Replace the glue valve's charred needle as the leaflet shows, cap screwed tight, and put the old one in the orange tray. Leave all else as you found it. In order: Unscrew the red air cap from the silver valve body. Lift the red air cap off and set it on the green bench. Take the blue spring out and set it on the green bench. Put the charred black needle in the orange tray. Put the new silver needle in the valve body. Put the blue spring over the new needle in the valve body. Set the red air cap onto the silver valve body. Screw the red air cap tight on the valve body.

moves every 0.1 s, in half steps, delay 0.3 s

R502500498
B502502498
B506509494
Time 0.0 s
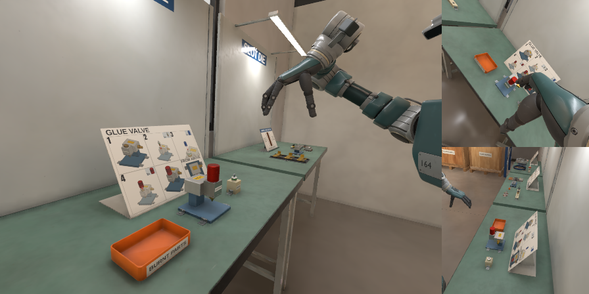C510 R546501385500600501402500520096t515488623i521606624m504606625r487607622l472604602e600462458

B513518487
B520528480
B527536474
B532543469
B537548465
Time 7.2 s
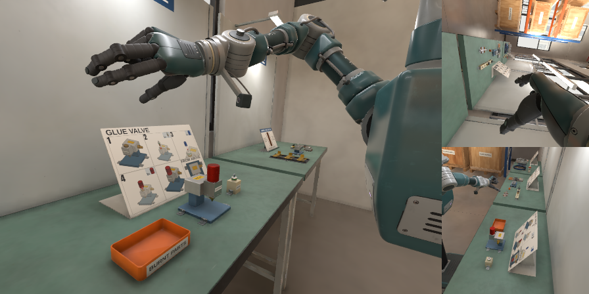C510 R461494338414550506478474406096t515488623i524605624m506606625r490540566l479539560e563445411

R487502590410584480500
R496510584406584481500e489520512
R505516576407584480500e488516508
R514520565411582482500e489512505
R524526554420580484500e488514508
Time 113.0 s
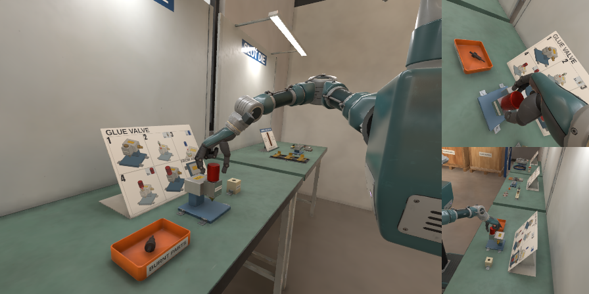C510 R497548407501600500401501489052t515513625i524580626m506580626r490540566l479539560e594479443

R501498497500412500500
R501500497500404500500
R501500497500392500500e422530494
R501500497500384500500
R499498496500378500500e395514476
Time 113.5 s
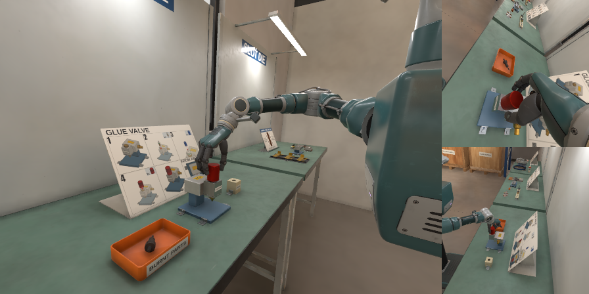C510 R497548407500600500429500429052t515513625i524580626m506580626r490540566l479539560e591490445

R502500496500378500500
R501500497502378499500e397502460
R502500499503378501500t500503500i500498500m500498500e404496456
R499498498503376501500t500505499m500497499e413484452
R501500497504380499500t500502500m500498500e427452448
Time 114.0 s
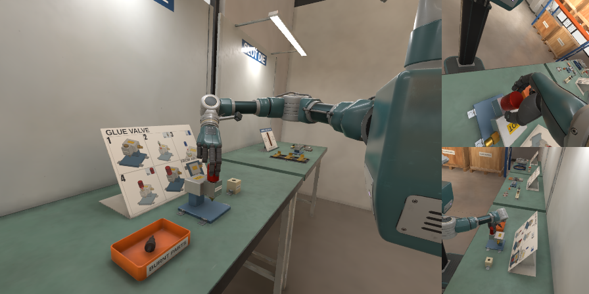C510 R497548407499600499521499402052t515513625i524580626m506580626r490540566l479539560e568496441

R501498497504398499500i500499500e446446454
R502498499504422499500t500501500i500497500m500498500e466448463
R503498501502454499500t500507500i500492500m500492500
Rt500512500i500487500m500488500
Rt500512500i500487500m500488500
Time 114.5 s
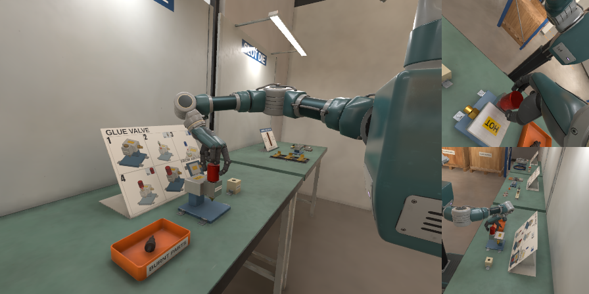C510 R497548407499600499594500466047t515516625i524578626m506578626r490540566l479539560e549489430

Rt500504499i499498499m500499499
Rt502518495i498494497m500493496r500501498l500500498
Rt503532489i498487495m500487493r500500497
R501500497t504535487i498484495m500484493l501500497
R502500496500502500500t504536486i498481494m500482493r500500497
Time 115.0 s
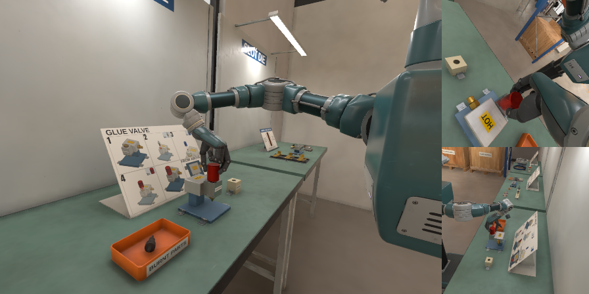C510 R497548407500600500599500485033t515521625i524569626m506570626r490540566l479539560e548485428

R502498496500522500500r500500497l501501497e502502503
R502498496500548500500
R503500498500580500500m499482493r500500497l500500498e526506521
R503500498500604500500l500500498
R502498496500620500500e565504541
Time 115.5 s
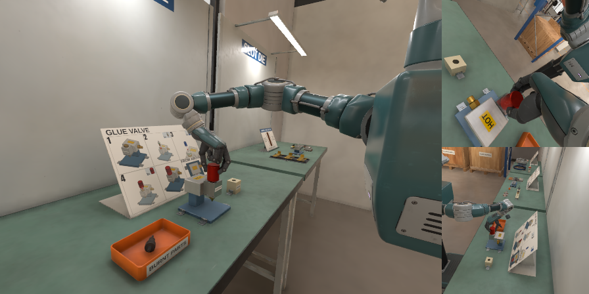C510 R497548407500600500598500480031t515524624i525569625m506570625r490540562l479539556e548485428

R502500496500624500500r500501497l500501498
R502500496500624500500e592494542
R502498496500622500500e604504541
R501498497498622501500i497482495r500501499l500501499
R501500497498622501500
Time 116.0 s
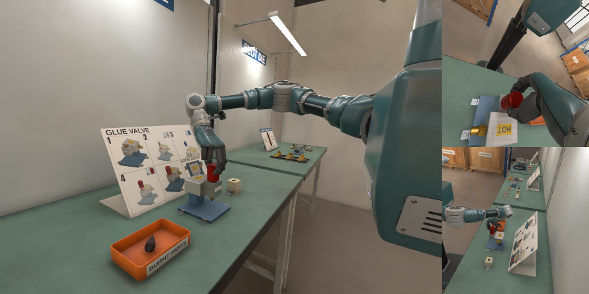C510 R497548407500600501548501412031t514524624i525569625m506570625r490540559l479540553e561486436

R499500496499618503500e594474512
R499500496501610502500i497481494r499501499
R499498496500596500500
R499500496498578501500e529444483
R499500496499564503500
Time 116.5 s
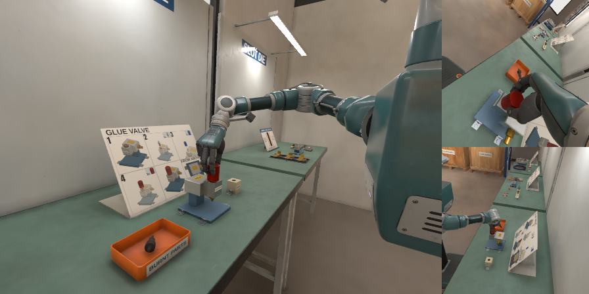C510 R497548407501600500448501414031t514524624i525569625m506570625r490542556l478542551e585484444

R499498496501560502500
R499500496500558500500e492434467
R499500496500558500500t506536486r500501500e489456476
R499500496502558499500e491490494
R501500497502558499500e494518509
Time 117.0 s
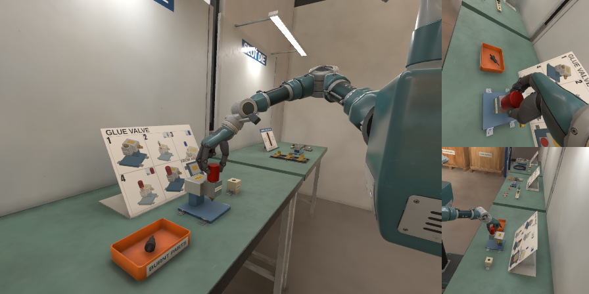C510 R497548407500600500406500466030t514524624i525568625m506570625r490542556l478542551e592469439

R499500498500562500500e489540519
R499500498500582500500e471558524
R499500498500604500500e439554516
R499500498502620499500t507536486i496482494
R499500498502624499500
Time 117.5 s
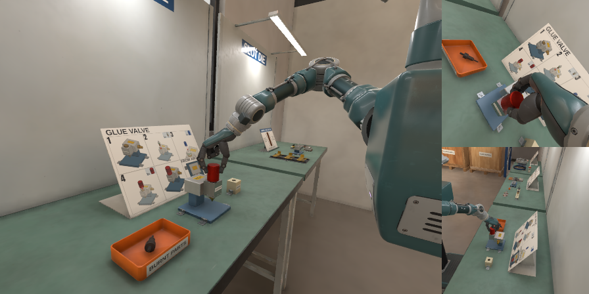C510 R497548407500600500401500515030t514523624i525568625m506570625r490543556l478542551e590466437

R499500498502624499500e387482452
R501500497502622499500
R501500497501622497500e404492446
R501500497501620497500e418496449
R501500497501602497500
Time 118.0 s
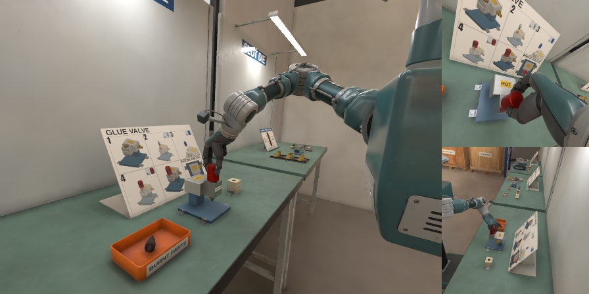C510 R497548407499600499457501590031t515523624i524568625m505569625r490543556l478542551e568470434

R501500497501576497500
R502500496499542498500
R502500496499518498500
hold
hold
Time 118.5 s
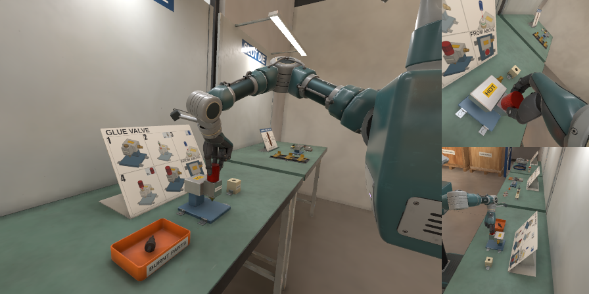C510 R497549407500600500544500590031t515523624i524568625m505569625r490543556l478542551e551470423

Rt504528491i498486496m500487496
Rt501510498i499495499m500495499
Rt500499500i500501500m500501500
Rt500499500i500501500m500501500
Rt500498500i500502500m500502500
Rt500498500i500502500m500502500
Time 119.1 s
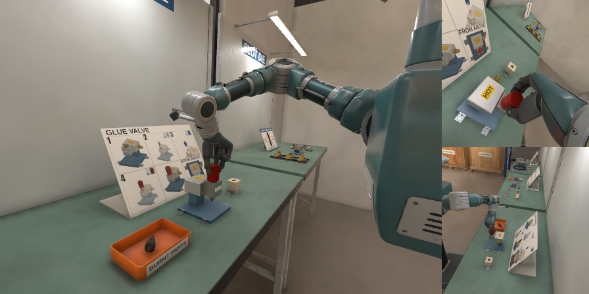C510 R497548407500600500551500586032t516522624i524569625m505570625r490543556l478542551e550471423

Rt500494500i500505500m500506500r500499501l500499501
R501498497i500506500m501506500r500500503l500498504
Rt500497500i500504500m501504500r500499504l500499503
Rm501500500r500497505l501498504
R501498497501496502500t500498500i500502500m500502500r500498506l501499504
R501500497501476502500i500503500m500503500l501499504
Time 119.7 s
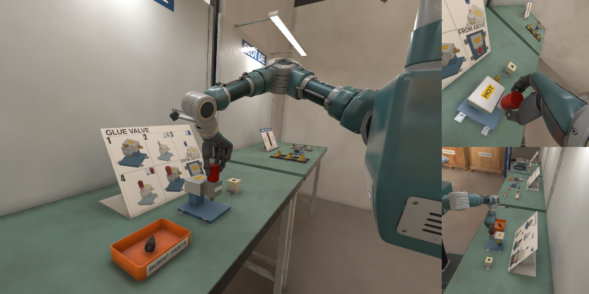C510 R497549407500600500551500586044t516516624i524575625m505576625r490542557l478541552e550471423

R501500497500448500500r500501503e521488510
R501498497500416500500r500500502l500500502
R501498497500394500500
R501500497501382502500e582496544
R502498499501380502500
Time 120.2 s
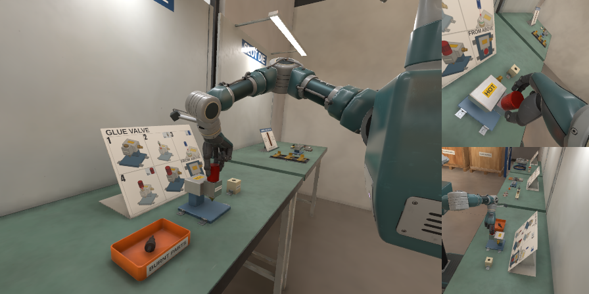C510 R497549407500600500536500593051t515514624i524579625m506580625r490540565l479539558e552470424

R501498497501378502500e609518553
R501498497500380500500
R501500497500386500500e607536542
R501498497498394501500
R501498497499404503500e574528521
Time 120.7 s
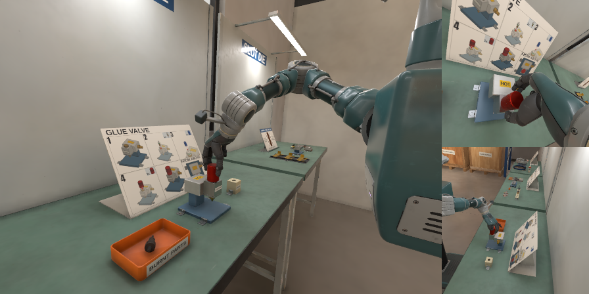C510 R497549407500600500442500581051t515514624i524580625m506580625r490540566l478539560e572469435

R499498498499416503500
R499500498498424501500
R499500498498426501500e522544514
R500500500498426501500e515562519
R502498499500426500500
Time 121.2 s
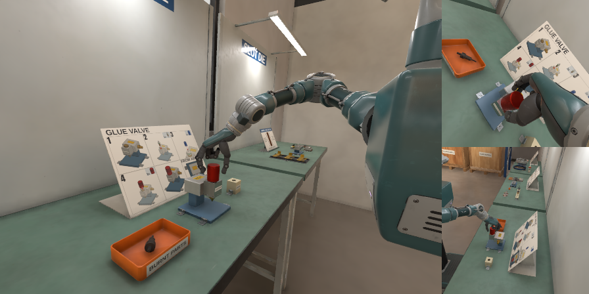C510 R497548407500600501400500506051t515514624i524580625m506580625r490540566l478539560e592476442

R503500498500424500500
R501498497500416500500
R501500497500408500500
R501498497500398500500e433526496
R501500497500388500500
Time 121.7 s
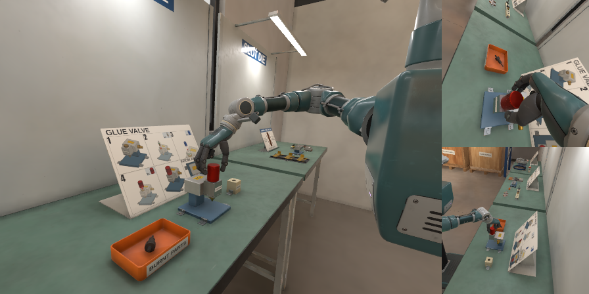C510 R497548407500600500416501445051t515514624i524580625m506580625r490540566l478539560e593487445

R499498496500380500500e400516480
R499500496500376500500
R501500497500376500500e394504462
R502500499502378499500
R502500499503378501500t500502500i499499500m500499500e410492454
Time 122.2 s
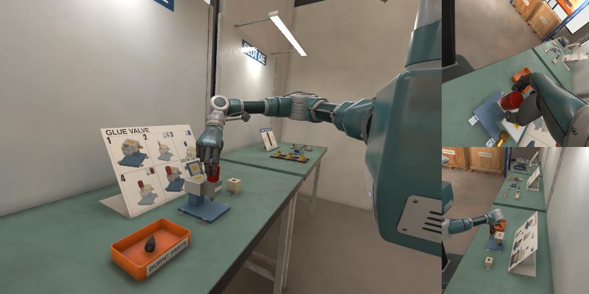C510 R497549407500600500491500400051t515514624i524580625m506580625r490540566l478539560e575494444

R501500497503378501500t500508500i499496500m500497500r500500499l501500499e421466449
R501498497504390499500t500502500i500499500m500499500r500500501l501500500e439448452
R502496499504410499500t500507499i500496499m500496499r500500499l500500499e456448459
R502498499504442499500t499501500i500498500m500498500r500500501l500500501e474462472
R501500502502472499500t499507500i500492500m500493500
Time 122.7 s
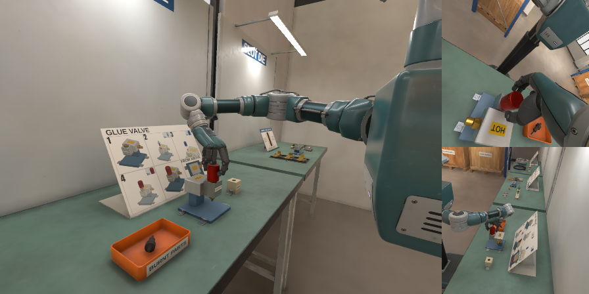C510 R497549407499600498582500443048t516516624i523579625m506579625r490540566l479539560e553493433

R500500500t499506501i500489501m500489501
Rt500498500i500489500m500488500
Ri500499500
Rt502513497i499495498m500497498r500500498l500500498
Rt502526493i499492497m500494496r500500497l501500497
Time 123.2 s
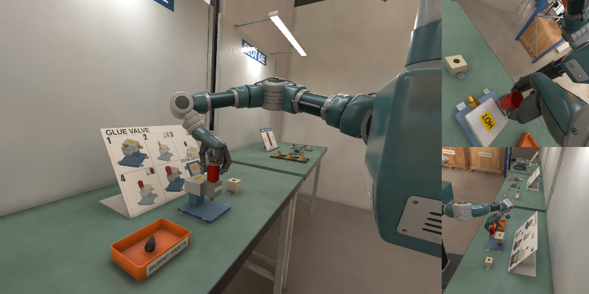C510 R497548407500600499599500485035t514521625i524571626m506572625r490540566l479539560e547485428

Rt503533490i498487496m500490495
R501500497501514502500t502526493i498488497m500490496r500500497l501501497
R502498496501536502500i498487497m499488496r500500497e510500508
R502498496500566500500t503526492i498486496l501500497
R502500496500594500500t503527492m499487495r500500497l500500498e535508527
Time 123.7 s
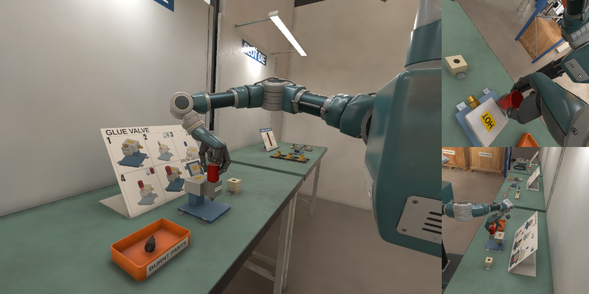C510 R497549407501600499599499485032t515524624i524570625m506570625r490540564l479539558e547485427

R502500496500612500500i498486496l500500498
R502498496500618500500t503528491i498485496r500501497l500500498e570498540
R502498496500618500500l500501498
R502498496500618500500e596510544
R501498497498618501500r500501498l500501499
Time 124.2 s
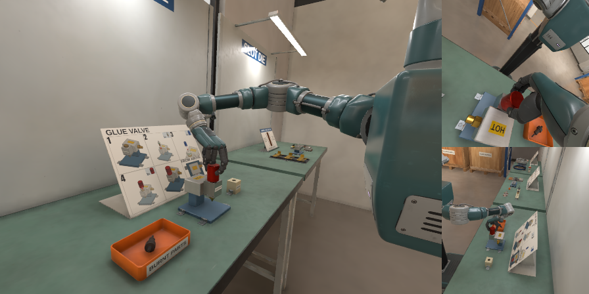C510 R497549407500600500572500431031t514523624i524570625m506570625r490540560l479540554e555486433

R501498497498618501500
R499498496501616502500e598478517
R499500496501614502500t504528491r499501499l500501499
R499500496501604502500e566452495
R499498496498588501500
